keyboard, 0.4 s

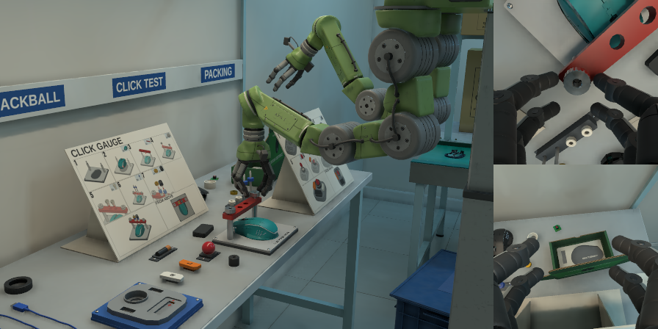R 116 197 1883, -57 74 35, 53 0 85, 74, tips 18 -45 146, 18 45 147, -18 45 147, -18 -45 147. L 23 460 1465, 0 100 0, -95 0 -31, 35, tips 18 25 147, 18 -25 146, -18 -25 146, -18 25 147. Base. Camera 562, 0 25 97, 100 -1 0

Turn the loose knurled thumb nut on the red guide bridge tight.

L> a11 s11 q50
